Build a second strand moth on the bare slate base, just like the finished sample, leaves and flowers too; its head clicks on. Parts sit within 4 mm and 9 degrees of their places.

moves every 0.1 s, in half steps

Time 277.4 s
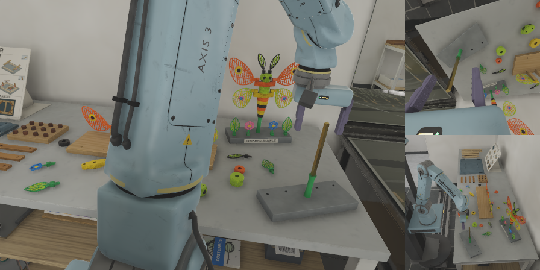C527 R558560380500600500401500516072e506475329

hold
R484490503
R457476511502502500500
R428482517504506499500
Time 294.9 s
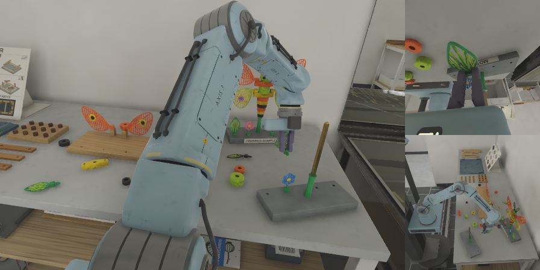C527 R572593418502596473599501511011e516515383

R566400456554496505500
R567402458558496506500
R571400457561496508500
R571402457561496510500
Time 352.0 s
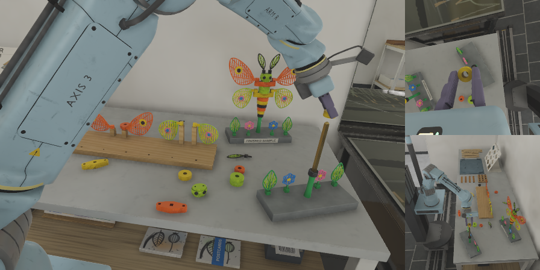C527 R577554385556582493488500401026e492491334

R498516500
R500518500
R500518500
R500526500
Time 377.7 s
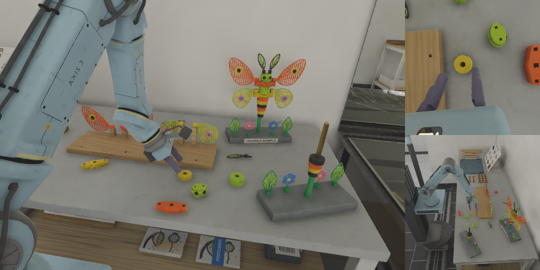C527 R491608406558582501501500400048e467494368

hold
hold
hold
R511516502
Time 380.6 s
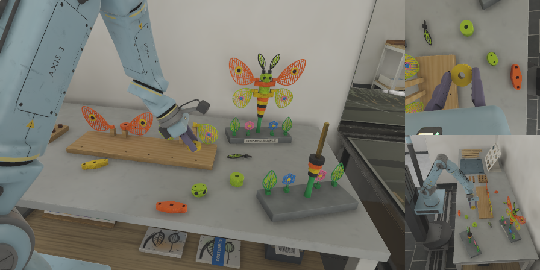C527 R504587405557582499497500400039e466485353

R600430469500508500500
R606442468500508500500
R606446468500508500500
R608444467500506500500
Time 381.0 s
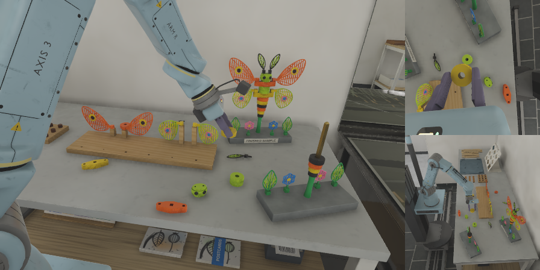C527 R527573398557582495491501400039e469482343

R610444467500506500500
R610446467
R608446467e540510475
R606446468e542514477
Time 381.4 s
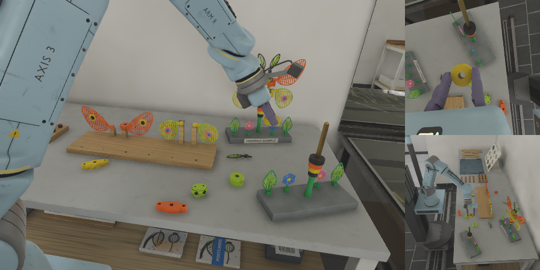C527 R548562392556582493488500401039e476483338

R606450468e545518482
R604454468
R583478475
R562500483
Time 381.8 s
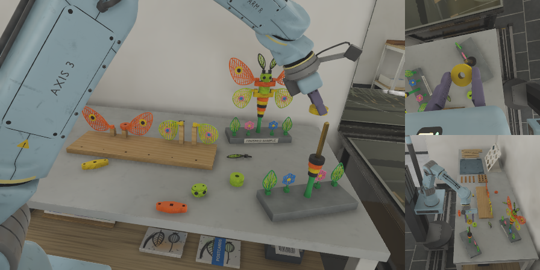C527 R572552384556583494488501401039e486488335

R533506491
hold
hold
hold
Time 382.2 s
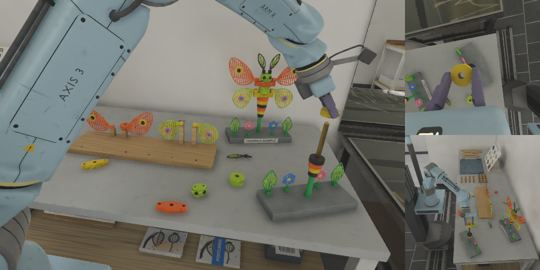C527 R576553383556582494488501401039e489489335

R500508500
R498514500
R500518502
R500516502
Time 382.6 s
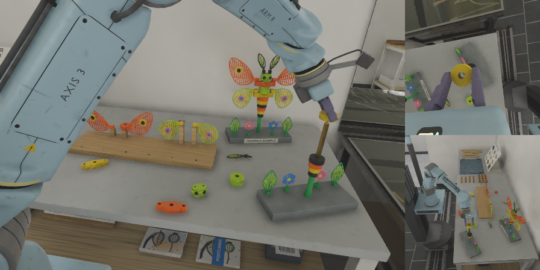C527 R576555383556582494488500401039e489490335

R500520500
R500526498
R500552500
R500576500
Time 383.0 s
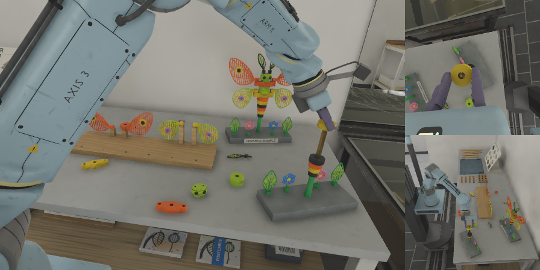C527 R577562383557582494488501401039e491491336

R500588502
R500582500
R498556500
R498528500
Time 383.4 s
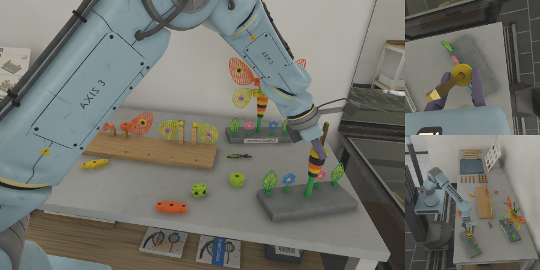C527 R577579383556582493488500401039e495496340

hold
R500502500500502500500
R500500500
hold
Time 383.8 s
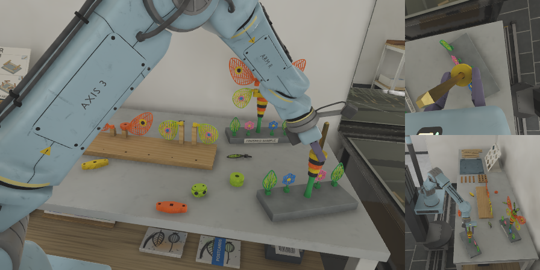C527 R577580383557582493487501401039e495496341

hold
hold
R500500500500500500506
hold
hold
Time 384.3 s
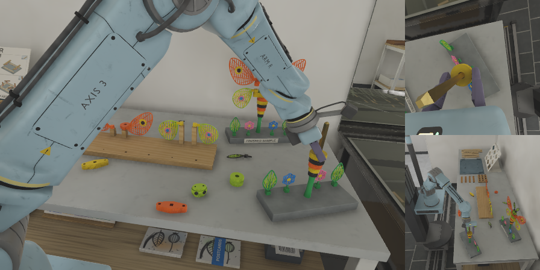C527 R577580383557582493487501401045e495496341

hold
R500498498
R497496496
R491488496
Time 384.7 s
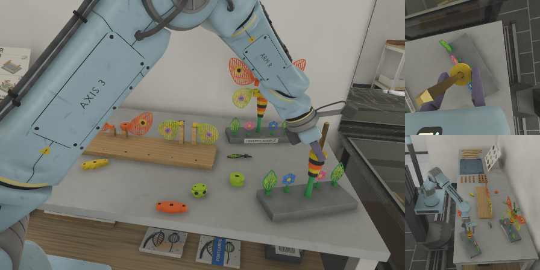C527 R576579383557582493487501401045e495496341

R484476499e487484486
R476462501
R468452503
R462450514500498500500
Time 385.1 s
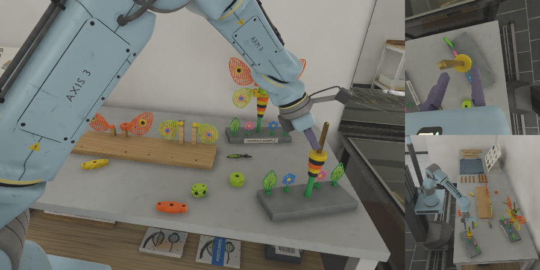C527 R570570383557582493487501401045e490491338

R457454527500496500500
R443470542500490500500
R426490558500484500500
R413508573500478500505
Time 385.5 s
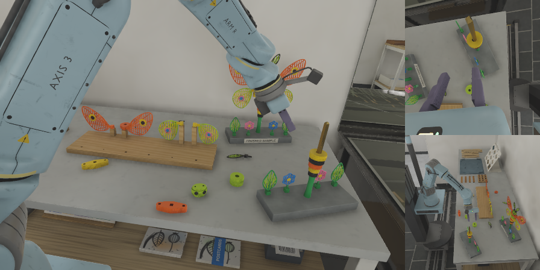C527 R556566394557582499497501400045e482486339

R404518581500472500500
R400518580500470500500
R398518580500466500500
R400520580500466500500e482500520
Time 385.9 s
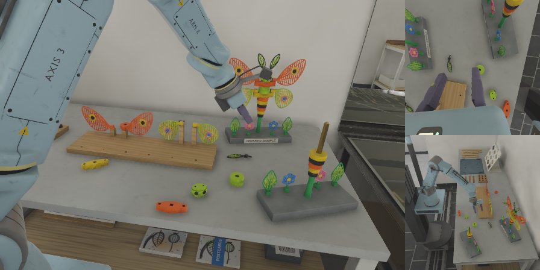C527 R534570411556582513521501402050e474484344

R399522582500464502500
R399522582500462502500
R399520582500460500500
R398520580500460500500
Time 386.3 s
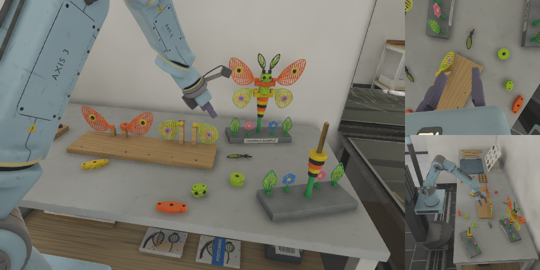C527 R512574430550582528548500412050e471485350

R398520580500460500500
R398520580500458500500
R398520580500460500500
R396518581500460500500e497524544
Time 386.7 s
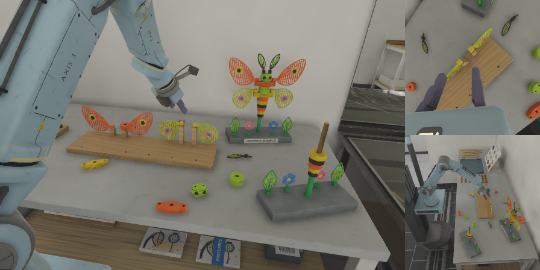C527 R489579447539582542573500431050e468489359

R398520580500460500500
R400520578500462500500
R398520578500464500500
R396520579500464502500
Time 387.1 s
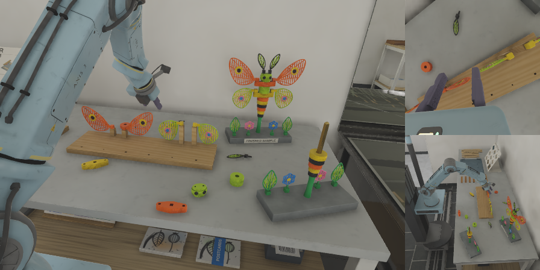C527 R467583465526582551589499455050e466496370

R398520578502466502500
R400522578502468500500
R397526576500470500500
R410544568500476500500e478564564
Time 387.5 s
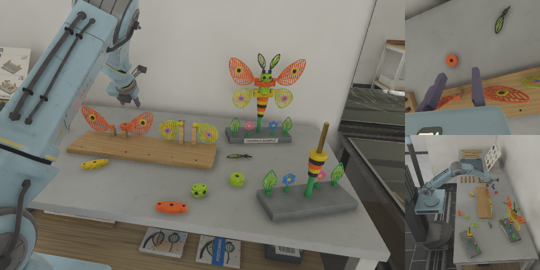C527 R444589482513582556597500477050e461507384

R426572556500482500500e477572564
R449588539500490500500e475568556
R473586520
R491564506
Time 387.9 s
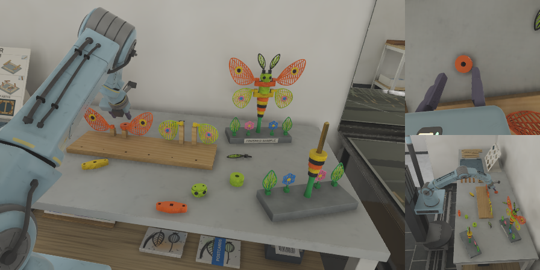C527 R435606489510582556599500483050e456521396

R500530500
R502506500
hold
hold
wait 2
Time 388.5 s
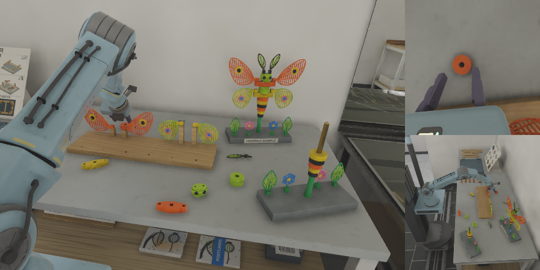C527 R435608489510582556599500483050e456523397

R502500500
hold
hold
hold
R500514508
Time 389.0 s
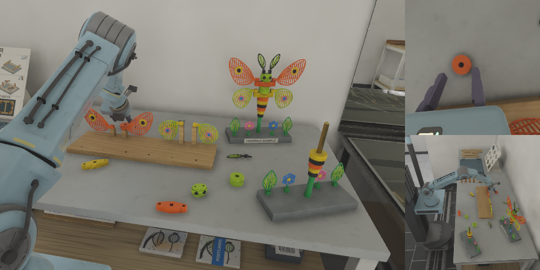C527 R435608489510582556599500483050e456523397

R502530518502498500500
R503534522
R502526520500500500495
R499516513
